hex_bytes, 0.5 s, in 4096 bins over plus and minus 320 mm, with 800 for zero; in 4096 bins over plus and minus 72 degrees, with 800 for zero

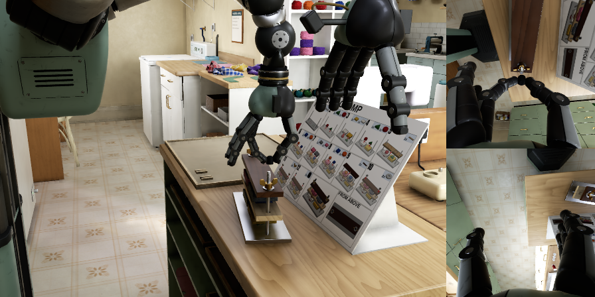R 192 119 588, 0 100 0, -30 0 95, 126, tips 0 -75 145, 23 74 147, 0 74 147, -23 74 147. L 95 268 853, -2 100 0, 100 2 8, 10, tips 0 16 145, 23 -80 144, 0 -11 147, -23 -79 145. Base. Camera 461, 0 28 96, 100 0 0

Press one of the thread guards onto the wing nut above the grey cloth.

8008008008008008000008008008008008008008008008008008008008087FB864800800800FFF800800800800800800800800800800800800800800800
